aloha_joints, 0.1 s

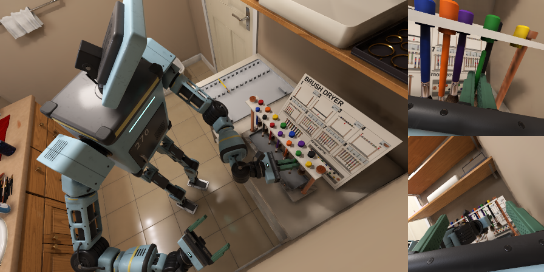R joints 29 50 -28 96 7 46 -111, 506 -249 222, 51 73 45, 86 -41 -31, 99. L joints 68 -1 -63 61 -45 -83 -91, 687 96 177, 86 52 -2, 52 -86 0, 7. Torso joints 475. Base. Camera 632 -272 906, -38 42 -82, 89 41 -20
[1.195, -0.020, -1.104, 1.064, -0.790, -1.456, -1.587, 0.06, 0.514, 0.865, -0.493, 1.667, 0.120, 0.797, -1.936, 0.90, 0.475, 0.000, 0.000, 0.000]

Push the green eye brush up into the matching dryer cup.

[1.199, -0.012, -1.099, 1.089, -0.785, -1.465, -1.607, 0.00, 0.513, 0.865, -0.493, 1.667, 0.120, 0.797, -1.936, 0.90, 0.475, 0.000, 0.000, 0.000]
